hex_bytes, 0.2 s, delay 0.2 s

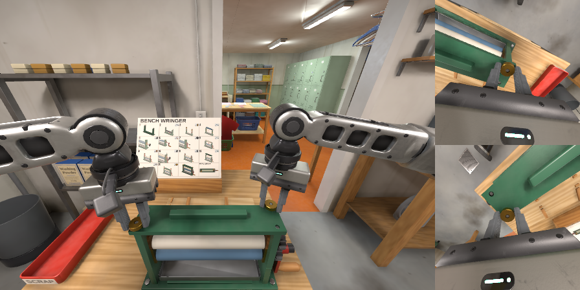R 133 283 266, 0 100 -1, -91 0 41, 29. L -177 282 216, 0 100 0, -98 0 -19, 29. Base. Head -13 25. Camera 537, 0 42 91, 100 0 0

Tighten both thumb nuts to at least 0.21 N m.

7FB80080180680683EFFF8008008007F9808854FFF800800800800800
